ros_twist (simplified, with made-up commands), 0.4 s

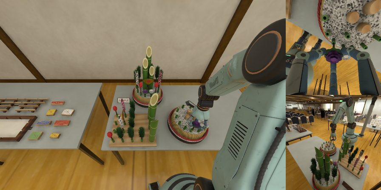R 313 -180 203, -15 -5 -99, -9 -99 7, 42, tips 0 -29 146, 26 15 146, -24 14 146. Base. Camera 49 197 817, 67 -11 -73, -16 -99 0

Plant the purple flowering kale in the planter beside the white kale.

twist: {linear: {x: 0.003, y: 0.002, z: -0.017}, angular: {x: 0.00, y: 0.00, z: 0.00}}
gripper: {position: 0.028}
thumb: {thumb_x: 0.000, thumb_y: 0.000, thumb_z: 0.000}
index: {index_x: 0.000, index_y: 0.000, index_z: 0.000}
middle: {middle_x: 0.000, middle_y: 0.000, middle_z: 0.000}
cmd_vel: {linear: {x: 0.000, y: 0.000}, angular: {z: 0.000}}
